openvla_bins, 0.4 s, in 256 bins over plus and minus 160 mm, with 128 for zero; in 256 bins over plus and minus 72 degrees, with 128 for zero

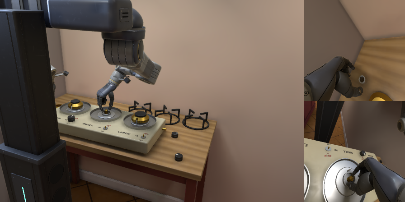R -247 40 1277, -3 93 38, -84 18 -52, 14, tips 15 27 124, 15 67 126, 6 43 74, -10 40 66, -22 39 59. L -650 -30 1551, -3 93 37, 49 34 -80, 39, tips 15 -9 124, 15 -84 126, 6 -44 74, -10 -40 66, -22 -40 59. Base. Camera 637, 3 -93 -37

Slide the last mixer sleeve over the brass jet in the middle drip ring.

128 131 129 128 121 125 35 128 128 128 128 128 128 128 128 128 128 128 128 128 128 128 128 128 128 128 128 128 104 128 128 128 128 128 128 128 128 128 128 128 128 128 128 128 128 128 128
